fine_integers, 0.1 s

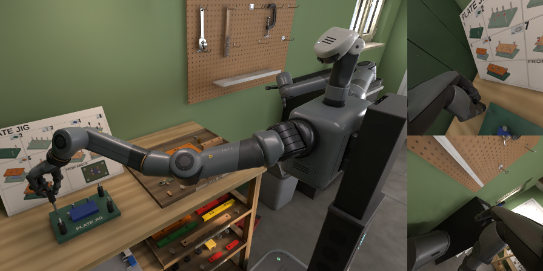R 474 -470 161, -5 -36 -93, 49 -82 29, 96, tips 17 -13 122, 29 106 123, 6 107 125, -18 107 121. L 573 767 120, -4 6 -100, -62 -78 -3, 10, tips 17 -32 124, 24 -57 124, 6 -61 126, -14 -43 56. Base. Camera -226 828 687, 64 -59 -49, -67 -74 1
47444,-46966,16075,27011,6985,-2024,9600,1686,-1275,12192,2906,10601,12348,560,10704,12460,-1797,10684,12107,57316,76704,12041,-29214,10134,886,993,1723,-3230,12386,2439,-5689,12426,560,-6056,12581,-1355,-4262,5610,0,0,0

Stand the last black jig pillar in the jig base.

47431,-46972,16072,27012,6985,-2021,9600,1682,-1267,12195,2905,10593,12351,560,10697,12462,-1797,10676,12109,57312,76743,11758,-29222,10141,887,0,1802,-4584,11995,2440,-5266,12269,560,-5060,12167,-1339,-4223,5635,0,6,0
